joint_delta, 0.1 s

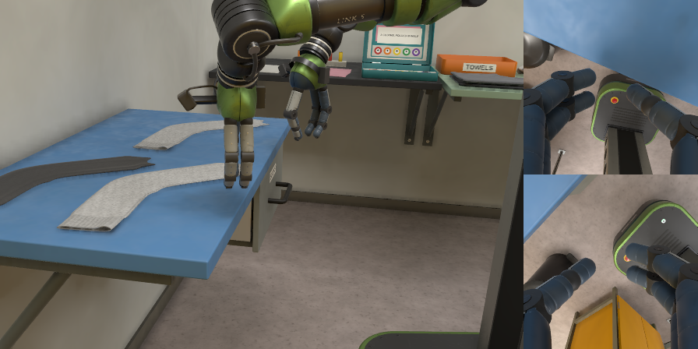R joints -26 -9 93 16 -46 155, 411 -39 864, 1 0 -100, -72 -69 -1, 27, tips 0 -23 146, 12 22 147, -12 22 147. L joints 12 16 63 40 -84 80, 547 250 866, 1 1 -100, 14 -99 -1, 28, tips 0 23 146, 12 -22 147, -12 -22 147. Torso joints 796. Base. Camera 526 1031 1127, -2 -95 -32, -100 2 3

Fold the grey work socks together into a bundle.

R498504495497499504501t500500500i500500500m500500500 L502505490501501496501t500500500i500500500m500500500 B525526482
